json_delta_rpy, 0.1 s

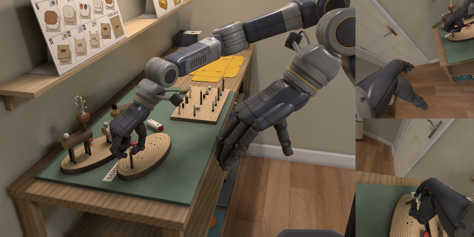R 653 136 66, 6 5 -100, 76 65 8, 5, tips 17 33 106, 18 61 108, 6 44 69, -10 41 60, -22 40 54. L 374 381 233, 0 0 -100, -99 -17 0, 96, tips 15 12 123, 21 -106 124, 4 -106 125, -13 -107 122, -28 -104 102. Base. Camera 475 897 565, 5 -89 -45, -100 -4 -3

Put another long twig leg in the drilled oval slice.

{"right": {"position": {"x": 0.3, "y": 0.0, "z": 3.1}, "ring": {"ring_x": 0.0, "ring_y": -0.1, "ring_z": 1.3}, "little": {"little_x": -1.0, "little_y": 0.8, "little_z": -0.1}}}
